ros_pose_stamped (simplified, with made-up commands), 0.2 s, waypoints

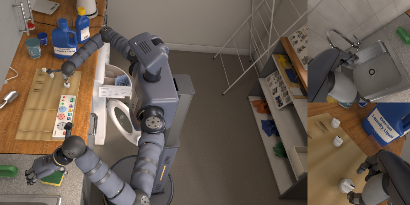R 469 -415 66, 0 0 -100, 14 -99 0, 26, tips 15 18 125, 15 75 126, 6 44 74, -10 40 66, -21 39 60. L 489 388 402, 0 0 -100, -100 0 0, 96, tips 15 12 123, 21 -106 124, 4 -106 125, -13 -107 122, -28 -104 102. Base. Camera 323 920 1431, -21 -62 -76, -98 17 13
right_pose: {position: {x: 0.4692, y: -0.4148, z: 0.0661}, orientation: {x: 0.998, y: 0.068, z: -0.002, w: 0.001}}
right_gripper: {position: 0.0265}
right_thumb: {thumb_x: 0.0153, thumb_y: 0.0180, thumb_z: 0.1246}
right_index: {index_x: 0.0155, index_y: 0.0754, index_z: 0.1256}
right_middle: {middle_x: 0.0056, middle_y: 0.0436, middle_z: 0.0744}
right_ring: {ring_x: -0.0101, ring_y: 0.0401, ring_z: 0.0658}
right_little: {little_x: -0.0210, little_y: 0.0390, little_z: 0.0595}
left_pose: {position: {x: 0.4890, y: 0.3878, z: 0.4022}, orientation: {x: 0.707, y: -0.707, z: 0.000, w: 0.001}}
left_gripper: {position: 0.0960}
left_thumb: {thumb_x: 0.0151, thumb_y: 0.0120, thumb_z: 0.1231}
left_index: {index_x: 0.0211, index_y: -0.1057, index_z: 0.1242}
left_middle: {middle_x: 0.0040, middle_y: -0.1062, middle_z: 0.1253}
left_ring: {ring_x: -0.0125, ring_y: -0.1069, ring_z: 0.1215}
left_little: {little_x: -0.0281, little_y: -0.1044, little_z: 0.1022}
base: {forward: 0.0000, left: 0.0000, turn_left: 0.000}

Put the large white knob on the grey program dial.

right_pose: {position: {x: 0.4694, y: -0.4148, z: 0.0553}, orientation: {x: 0.998, y: 0.068, z: -0.002, w: 0.001}}
right_gripper: {position: 0.0264}
right_thumb: {thumb_x: 0.0152, thumb_y: 0.0183, thumb_z: 0.1243}
right_index: {index_x: 0.0153, index_y: 0.0752, index_z: 0.1256}
right_middle: {middle_x: 0.0066, middle_y: 0.0436, middle_z: 0.0743}
right_ring: {ring_x: -0.0101, ring_y: 0.0401, ring_z: 0.0654}
right_little: {little_x: -0.0214, little_y: 0.0390, little_z: 0.0597}
left_pose: {position: {x: 0.4891, y: 0.3877, z: 0.4023}, orientation: {x: 0.707, y: -0.707, z: 0.000, w: 0.000}}
